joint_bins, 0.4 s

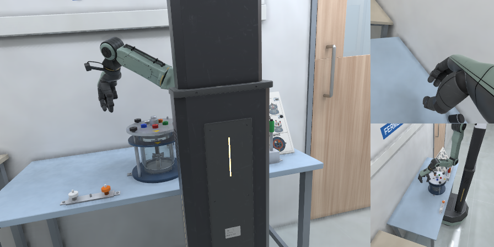R joints -64 -5 126 -24 -92 36, 322 347 281, -1 0 -100, 93 36 -1, 39, tips 20 29 148, 31 86 149, 8 86 149, -13 48 79. Torso joints 824. Base. Camera -740 210 439, 95 -17 -24, -19 -98 -8

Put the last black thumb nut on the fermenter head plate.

192 112 128 182 167 49 82 128 128 128 128 127 128 128 127 128 128 128 128 128 128 128 128
